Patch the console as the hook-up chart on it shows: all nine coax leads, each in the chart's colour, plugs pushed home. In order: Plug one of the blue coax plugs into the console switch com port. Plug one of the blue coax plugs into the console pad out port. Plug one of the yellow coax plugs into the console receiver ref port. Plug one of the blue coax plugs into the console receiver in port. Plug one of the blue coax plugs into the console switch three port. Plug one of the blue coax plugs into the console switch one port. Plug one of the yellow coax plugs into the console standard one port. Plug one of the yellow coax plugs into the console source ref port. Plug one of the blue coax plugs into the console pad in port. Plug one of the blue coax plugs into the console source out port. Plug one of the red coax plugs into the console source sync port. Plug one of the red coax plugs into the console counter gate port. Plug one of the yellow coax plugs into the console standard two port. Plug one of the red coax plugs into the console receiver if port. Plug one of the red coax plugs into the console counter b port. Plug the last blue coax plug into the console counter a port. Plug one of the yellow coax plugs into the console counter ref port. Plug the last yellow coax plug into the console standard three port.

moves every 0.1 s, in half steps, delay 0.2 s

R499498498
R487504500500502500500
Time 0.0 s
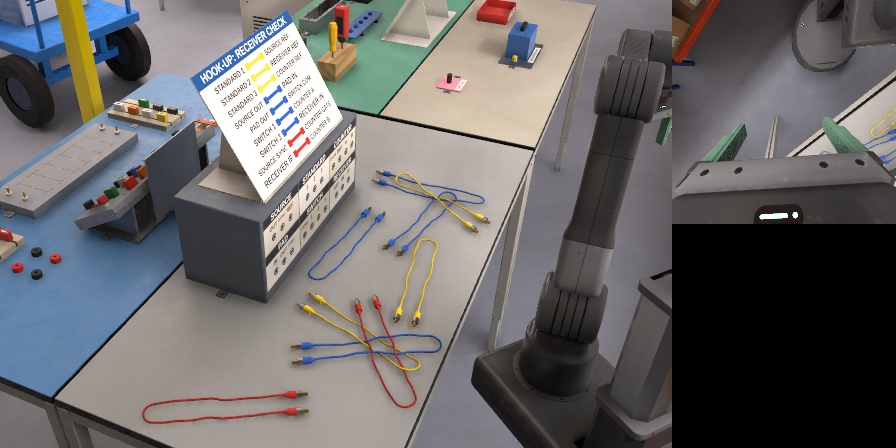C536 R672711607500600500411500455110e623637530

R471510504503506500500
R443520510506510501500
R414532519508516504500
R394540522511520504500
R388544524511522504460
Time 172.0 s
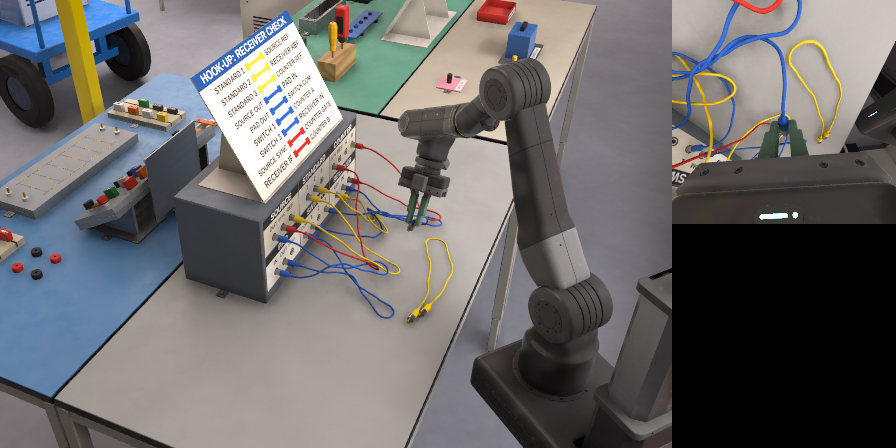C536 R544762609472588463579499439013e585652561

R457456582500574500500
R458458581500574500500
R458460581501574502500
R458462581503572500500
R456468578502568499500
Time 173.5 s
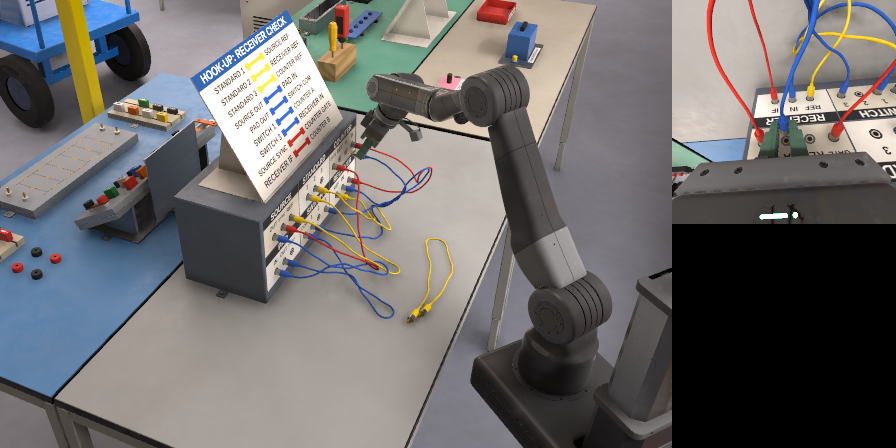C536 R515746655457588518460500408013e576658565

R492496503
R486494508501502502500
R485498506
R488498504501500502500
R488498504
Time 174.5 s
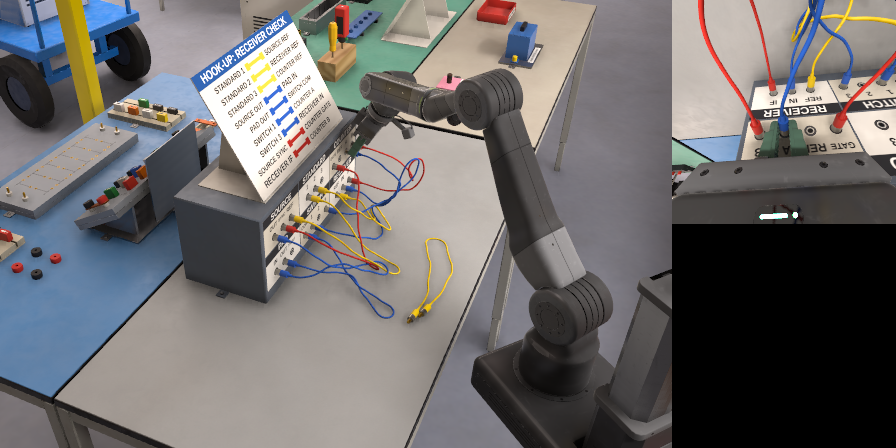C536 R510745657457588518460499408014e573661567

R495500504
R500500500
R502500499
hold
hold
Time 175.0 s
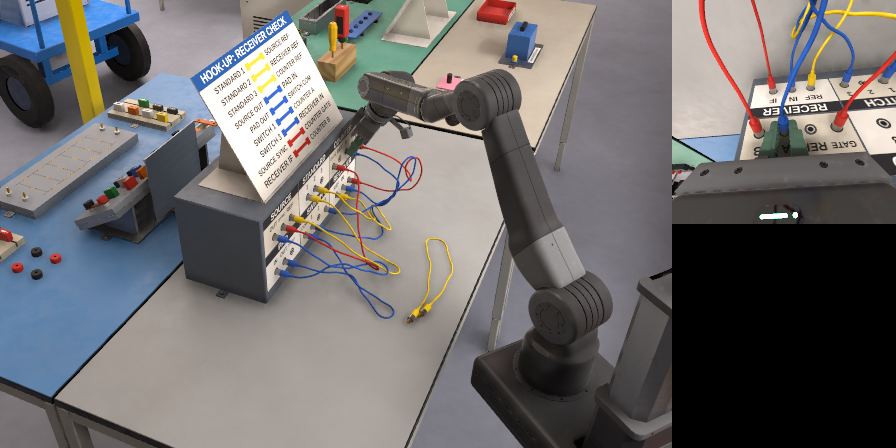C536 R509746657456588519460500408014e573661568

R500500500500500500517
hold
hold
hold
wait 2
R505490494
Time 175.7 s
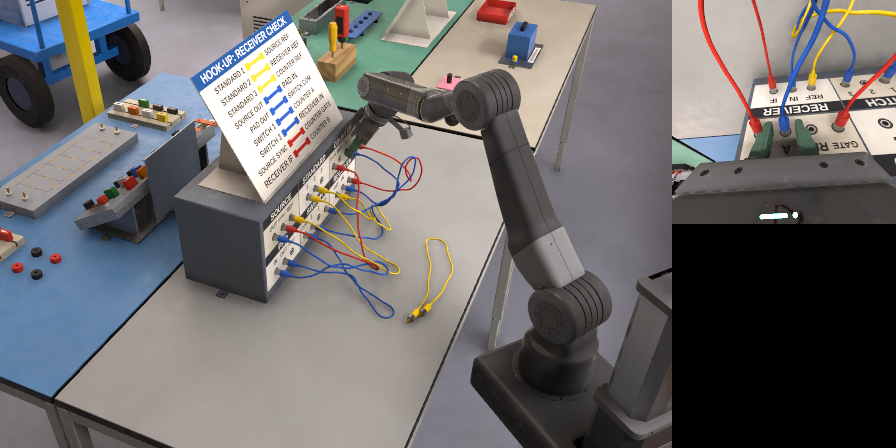C536 R509746658456588519460500408031e573661568

R512476489501498502500
R524468465501490502500
R539470431500476500500
R547484403499466498500
R549504389499460498500
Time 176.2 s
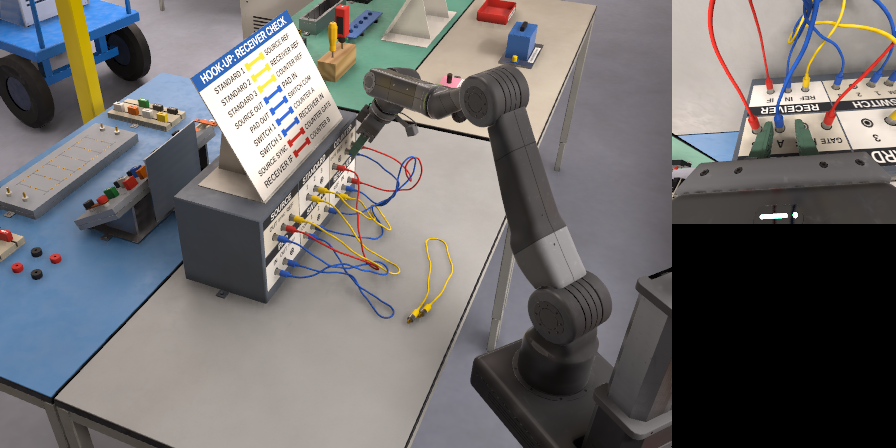C536 R514741650454588516468500405031e578655562

R546522384500458500492
R546532384500456500500
R544534382499456498500
R543536383499458498500
R544540385499458498500
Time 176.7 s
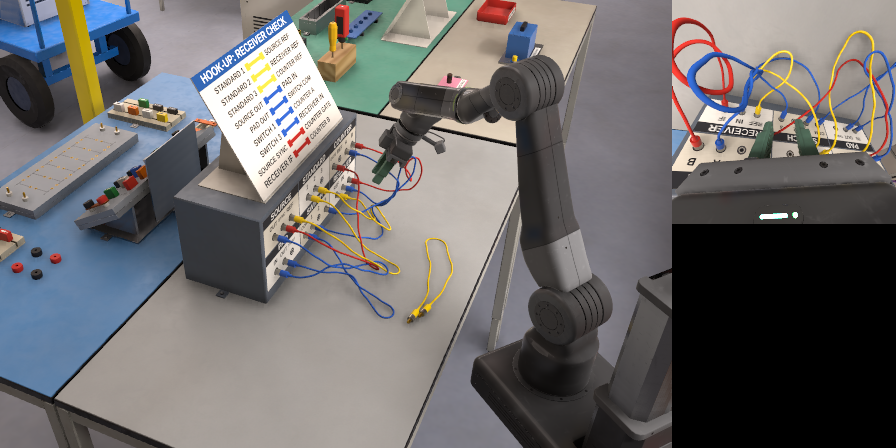C536 R525745622452588499503501400031e586646550

R546542384499456498500
R546540384497456500500
R544540385499456498500
R544540385499458498500
R544540385499458498500
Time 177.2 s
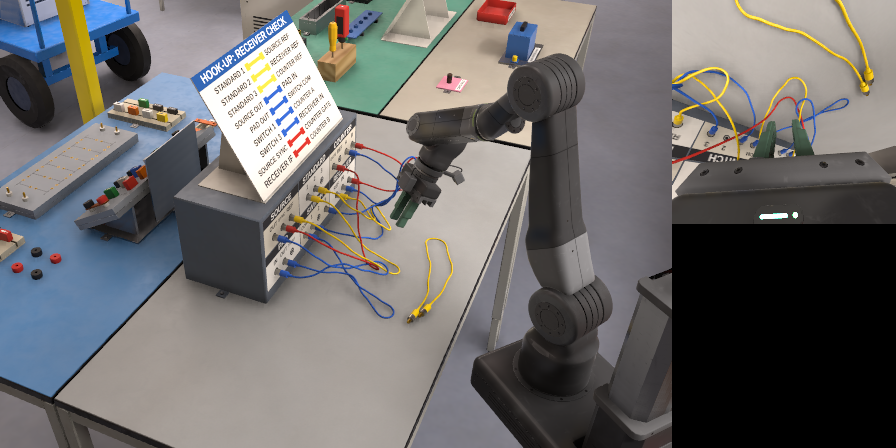C536 R537756591457588480542500409023e592642541

R543542388500458500500
R543542391500458500500
R538542404499464498500
R529544426499472498500
R520540453500482500500
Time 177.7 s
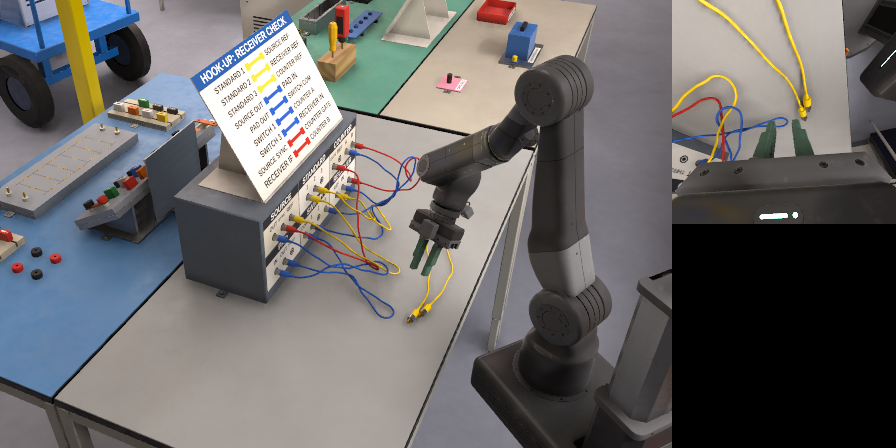C536 R548768560468588466573500432023e593639533

R512530476500490500500
R506518491
hold
hold
hold
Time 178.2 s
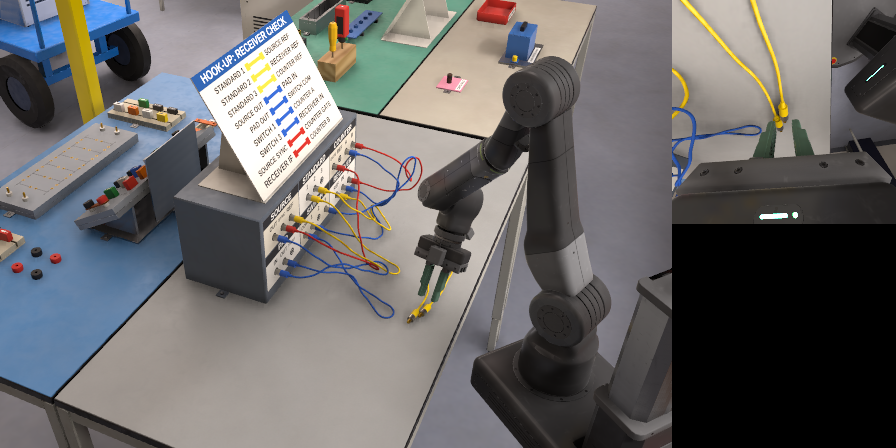C536 R552776551472588462581500441023e589641535

hold
hold
R500500500
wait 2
R501500502
hold
R502502499500500500509
R499512496
R495524494
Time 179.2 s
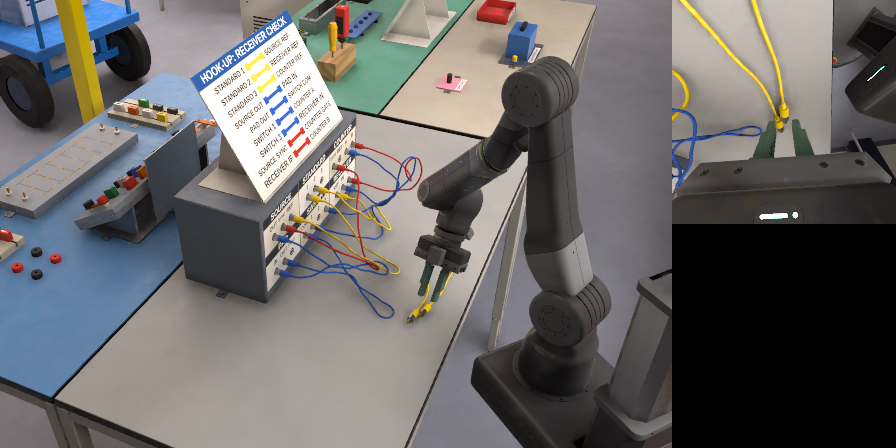C536 R552776552472588462581500441023e588641536

R496530495
R500530497
R502522499
R502512499500500500469
R502504499
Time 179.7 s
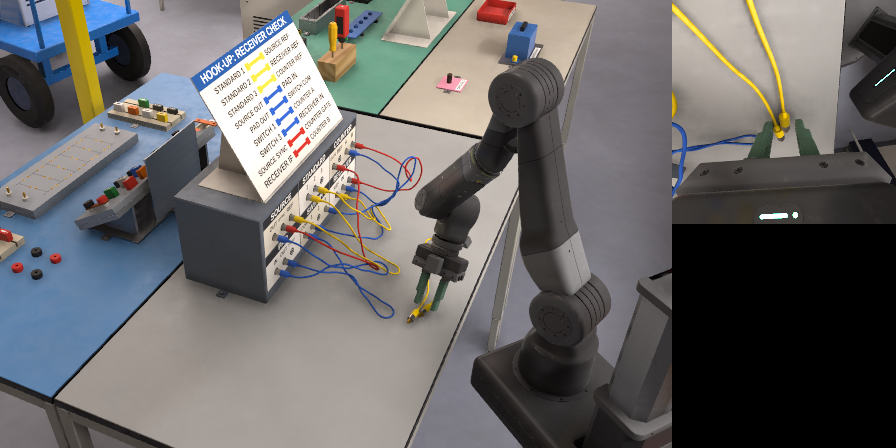C536 R551782551473588462581500441032e583644541

hold
hold
R502504499
hold
R503502498
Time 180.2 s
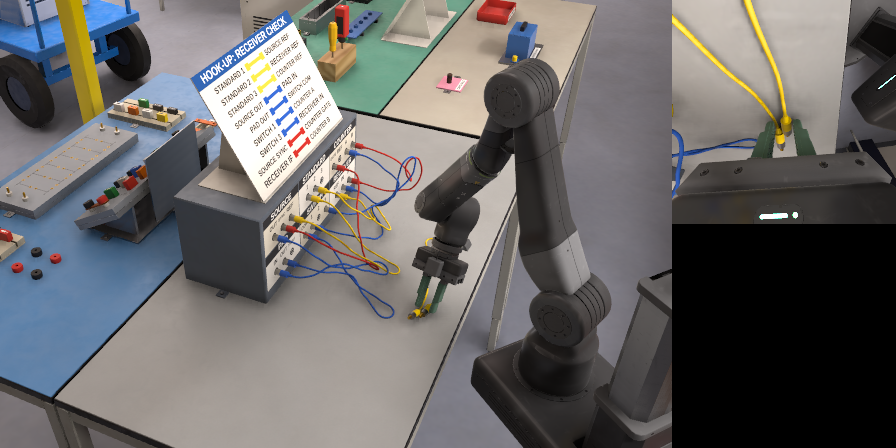C536 R551784551472588462581500441016e582645542

R503488500
R500470507499504498500
R490444533500514500500
R478428561500526500500
R467432590500538500500
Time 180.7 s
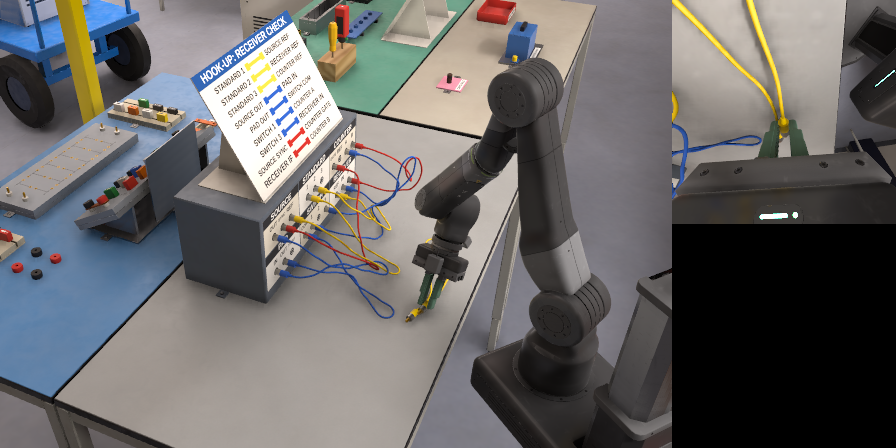C536 R551781552472588462580500440013e584643539

R460444610500546500500
R458452621500552500500
R458456624501552502500
R456456622501552502500
R456458622502554499500
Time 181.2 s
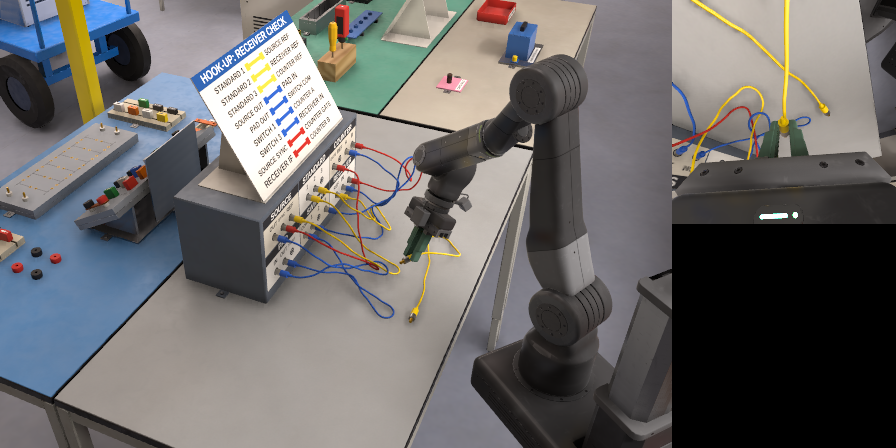C536 R542764577461588474553499415013e592641538

R456458622502554499500
R456458622501552502500
R458458621501552502500
R457460619503552500500
R455464613503548500500
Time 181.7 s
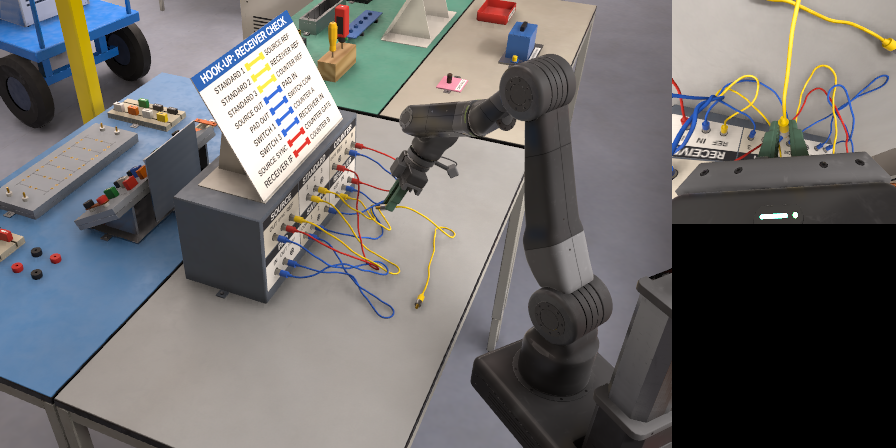C536 R530752611454588496506499400013e589644545

R452472606503542500500
R451488584501532502500
R454500559501522502500
R465506534503512500500
R476508515
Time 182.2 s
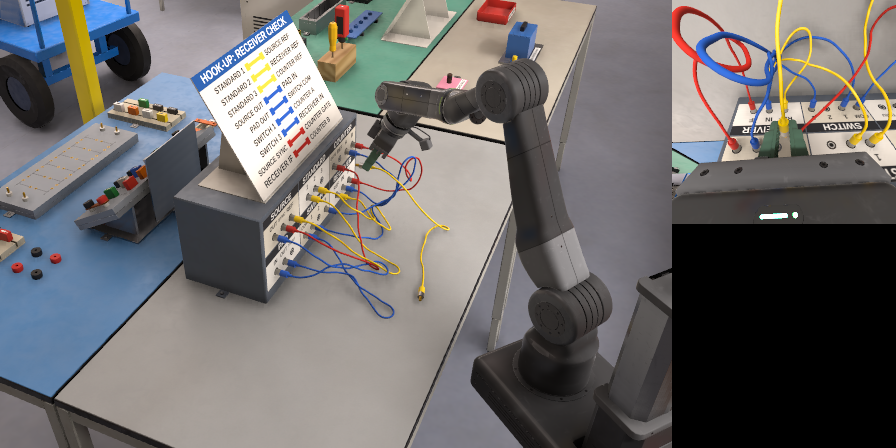C536 R517745641456589515465499406013e580651556

hold
hold
R502500499
hold
hold
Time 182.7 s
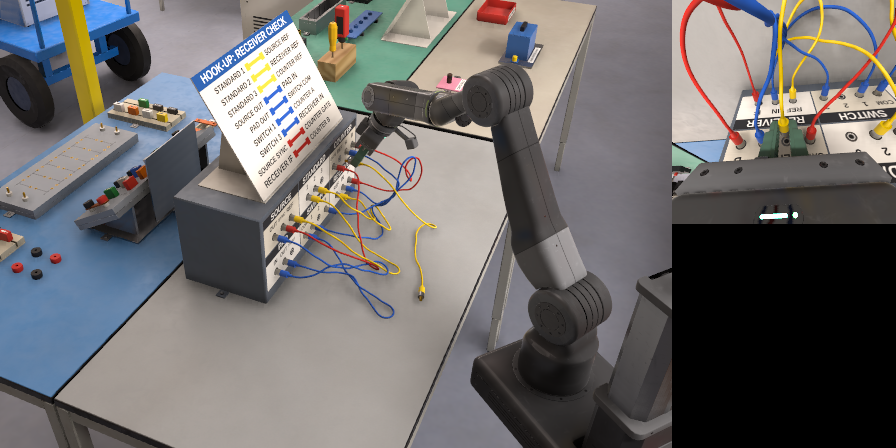C536 R512746646457588519461500408013e576655559

R493496500501500504500
R487494502502500506500
R488496504
R488498504501500502500
R486500505
